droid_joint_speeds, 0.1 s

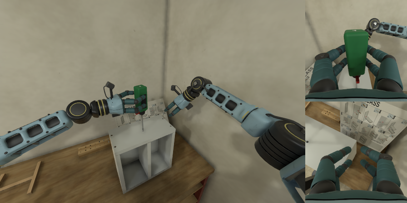R joints 96 23 -83 48 -72 68 -123, 690 -104 349, 35 51 -79, 83 -56 0, 20, tips 18 -18 131, 19 18 131, -19 18 131, -19 -19 131. L joints 82 54 -73 103 135 -17 43, 581 45 473, 49 -87 -1, -87 -49 -1, 35, tips 20 24 130, 19 -27 131, -19 -26 131, -19 25 130. Torso joints 791. Base. Head -1 27. Camera 142 -1 682, 89 -1 -45, -1 -100 0

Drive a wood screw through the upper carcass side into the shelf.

[0.00, 0.00, 0.00, 0.00, 0.00, 0.00, 0.00, 0.83, 0.000, 0.000, 0.000, 0.000, 0.000, 0.000, 0.000, 0.000, 0.000, 0.000, 0.000, 0.000, -0.01, 0.00, 0.00, 0.00, 0.00, 0.01, 0.00, 0.82, 0.000, 0.000, 0.000, 0.000, 0.000, 0.000, 0.000, 0.000, 0.000, 0.000, 0.000, 0.000, 0.000, 0.000, 0.000, 0.00, 0.00, 0.00]
